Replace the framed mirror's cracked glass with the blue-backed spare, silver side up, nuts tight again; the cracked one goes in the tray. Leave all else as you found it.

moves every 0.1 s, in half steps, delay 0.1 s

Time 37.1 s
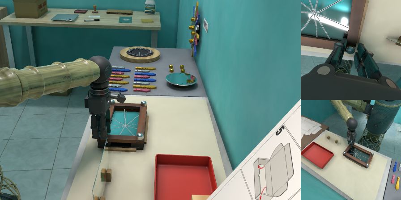C527 R463653491500600500480500402031e395577393

R499498502500604500500
R500500500500606500500e491468515
R500498500500604500500
R499498502500604500500e489464519
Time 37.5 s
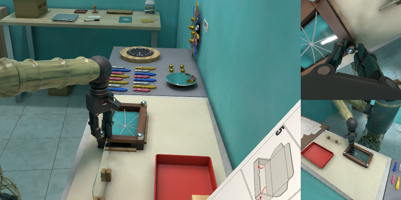C527 R463653491500600500417500445031e393570396

R499498502500604500500
R500500500500606500500e487462522
R500500500500606500500
R499500502502606501500e485458528
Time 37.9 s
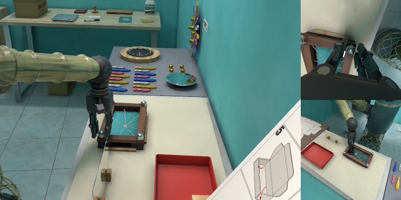C527 R463653491500600500402500522031e390562401

R499498502501608498500e484456530
R500498500500610500500
R500498500500608500500e484452542
R501498503500610500500
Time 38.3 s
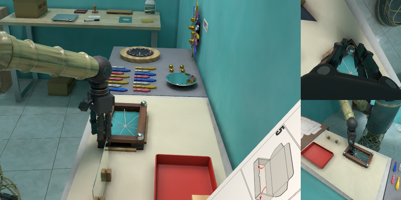C527 R463653491500600500451500587031e386552408

R499500502500608500500e481450551
R499498502500608500500
R500498500500610500500e478450559
R500498500500610500500
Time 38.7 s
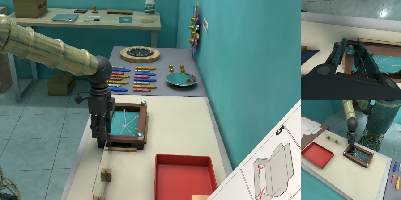C527 R463653491500600500531500595031e382541420

R500500500500610500500e478452571
R499498502501608498500
R499498502501608498500e477458580
R500498500500610500500
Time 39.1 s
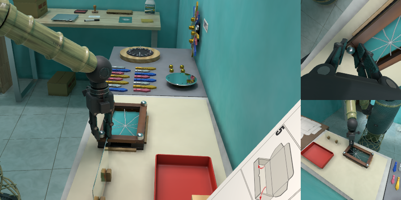C527 R463653491500600500591500541031e377530435

R500500500502610501500e480468591
R499500502500608500500e480472591
R500500500500608500500
R502498501500594500500
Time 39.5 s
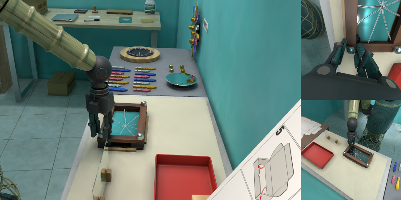C527 R463653491500600500591500459031e373523455

R499498502500554500500e492492549
R500500500500502500484
R499500497500446500500
R500500500500406500500e515518413
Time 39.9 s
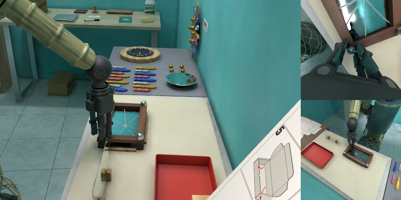C527 R463653491500600500578500438021e371521465

R499500502500390500500
R499500502500390500500e521530400
R499500502500390500500
R499500502500390500500e523542404
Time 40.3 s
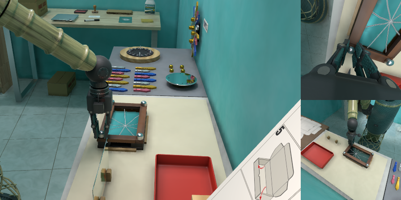C527 R463653491500600499599500514020e375525447

R499500502502390501500
R501500503502390501500e525552412
R501500503500388500500
R501500503500390500500e523554427
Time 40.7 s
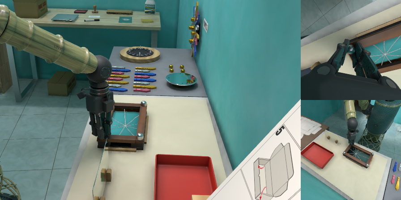C527 R463653491500600499556500583020e379534428

R501500503500390500500
R499500502502392501500e523556439
R499500502500390500500
R499500502500390500500e521554450
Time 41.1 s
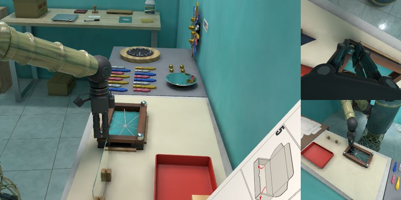C527 R463653491500600499475501597020e384546414

R501500503499392502500
R501500503499392502500e519552460
R499500502500390500500
R499500502502390501500e516550465
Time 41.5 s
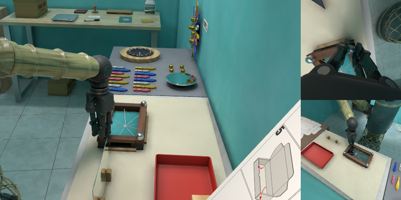C527 R463653491500600499412501547020e388557404

R499500502500392500500
R499500502500396500500e513542475
R499500502500396500500
R499500502500394500500e512540479
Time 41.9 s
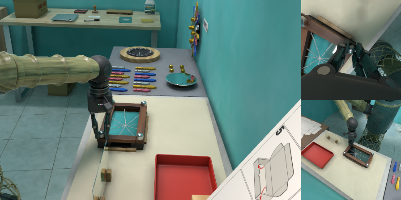C527 R463653491500600499405500468020e391566398

R499500502500396500500
R499500502499398502500e511534486
R499500502499394502500
R499502502500398500500e511534486
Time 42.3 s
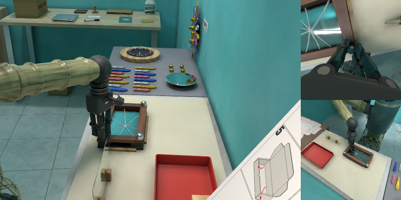C527 R463653491500600499457500410020e394574394

R500502500500432500500
R500502500500474500500
hold
hold
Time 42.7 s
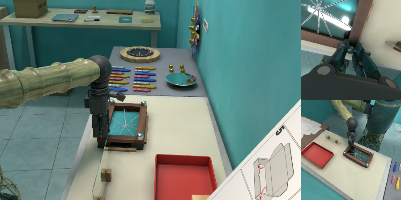C527 R463653491500600500497500400020e395579392

R499502502500546500511
R499502502500590500500e493474512
R499500502500604500500
R500498500502604501500e489468514
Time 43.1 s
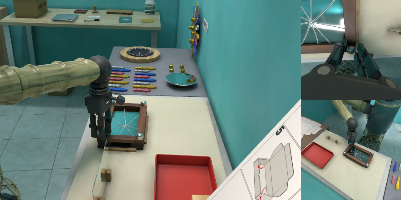C527 R463653491500600500455500411031e394576393

R500498500502604501500e490468513
R502498501500606500500
R501498503500602500500e489464519
R499498502500604500500
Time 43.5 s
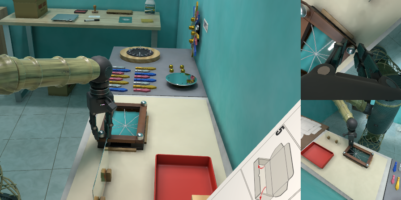C527 R463653491500600500405500470031e392568397

R498500499500606500500e487462522
R500498500500608500500
R499498502500608500500e485458528
R499498502500610500500
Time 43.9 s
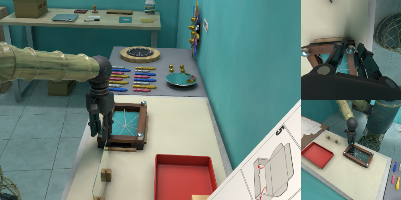C527 R463653491500600500408500539031e389559402

R500500500500610500500e483454536
R500498500500608500500
R500500500500610500500e482452545
R501498503500610500500
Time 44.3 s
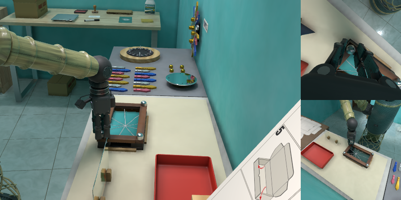C527 R463653491500600500467500594031e385549410

R501498503500608500500e480450556
R500498500500610500500
R498500499500608500500e478450564
R499498502500610500500
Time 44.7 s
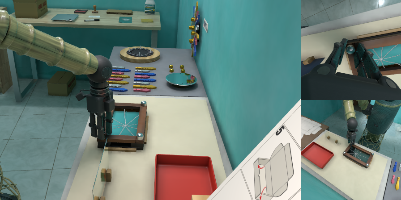C527 R463653491500600500557500582031e381538423

R499500502500610500500e477454577
R499498502500610500500
R500498500500608500500e477462584
R500498500500610500500
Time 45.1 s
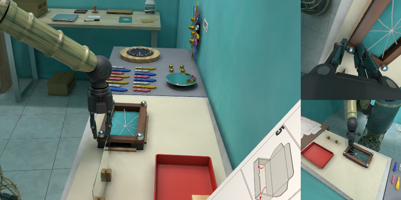C527 R463653491500600500599500512031e376528440

R500500500500608500500e480470591
R501500503500608500500
R499500502500578500500e486486569
R500500500498534499483
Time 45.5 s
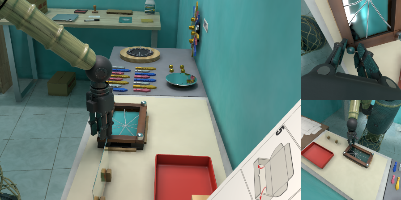C527 R463653491500600500577500436031e372521461

R499500497500478500500
R500500500500426500500e512512430
R501500503500398500500
R501500503500388500500e522530399
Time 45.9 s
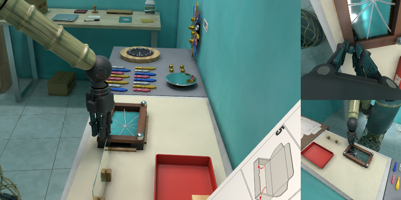C527 R463653491500600499592500460021e372522458

R501500503500388500500
R501500503502388501500e522542401
R501500503502390501500
R501500503502388501500e524550410
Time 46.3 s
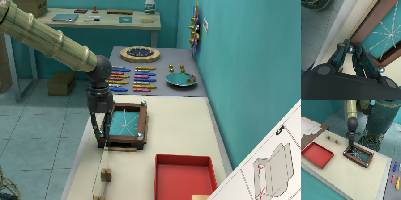C527 R463653491500600499591500541020e377529438

R501500503500388500500
R501500503500390500500e524554421
R501500503502388501500
R501500503502388501500e522556436
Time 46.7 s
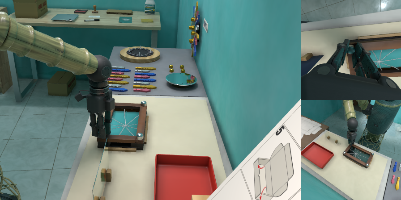C527 R463653491500600499530501595020e381539421

R501500503500388500500
R501500503500390500500e520554447
R501500503500390500500
R502500501502388501500e517554457
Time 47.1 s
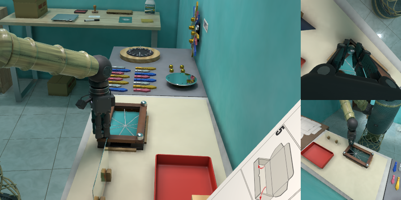C527 R463653491500600499458501591020e386550409

R501500503502388501500
R499500502500390500500e516550465
R499500502500392500500
R500500500500392500500e515544472
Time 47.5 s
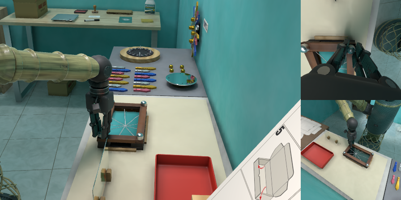C527 R463653491500600499402500520020e389561401

R501500503500394500500
R501500503500396500500e512540479
R500500500500396500500
R500500500500396500500e511538481
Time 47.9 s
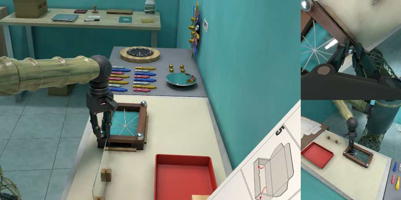C527 R463653491500600500418500443020e392570396

R500500500500396500500
R500498500500396500500e510532487
R499498502500396500500
R499498502500396500500e510530492
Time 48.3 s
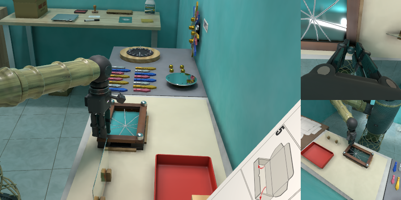C527 R463652491500600500484500401020e394577393

R500496500497406501500
R500496500498442499500
R499498502500482500500
Re502508497
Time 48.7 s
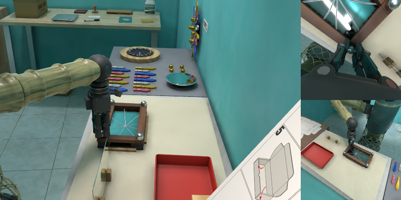C527 R463652491500600500538500407020e396581391

hold
hold
R499484502
R503470502500508500500
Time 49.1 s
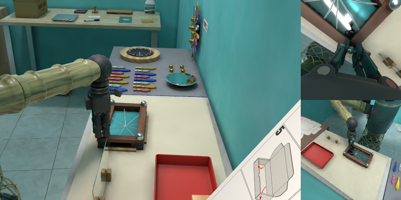C527 R463652491500600500538500407020e396582391

R526472507500544500500
R554484512500584500500e517476538
R583496518500600500500e532480555
R603498518501604498500e540480569
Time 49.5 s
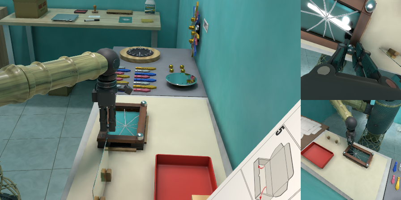C527 R471647493499600500496500400020e397578396

R613498522501606498500e543480580
R613500522499604497500e544486585
R610500522499602497500e545492588
R612502524499604497500e546500594
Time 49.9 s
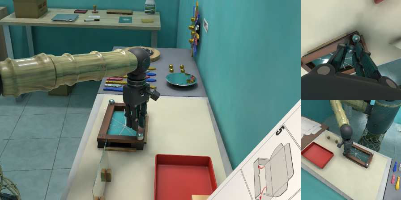C527 R496647497499600500425499434020e407574413

R613512522499604497500e549512597
R611528521499606497500e550524598
R593552517499606497500e544532585
R567566513499596497500e535534566
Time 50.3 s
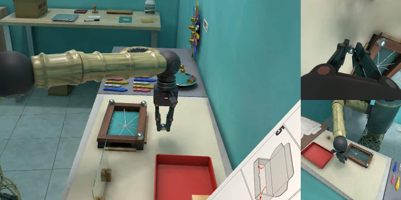C527 R520651502499600500400499508020e418577434

R535558507499560497500
R512544503
R500524500
R497514501500500500512
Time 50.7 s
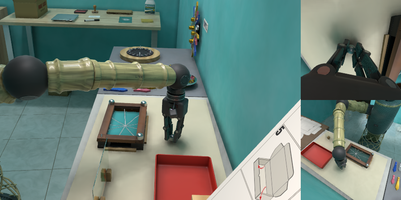C527 R527663503500600500410500543020e424583443

R497506501500500500500
hold
hold
R500500500
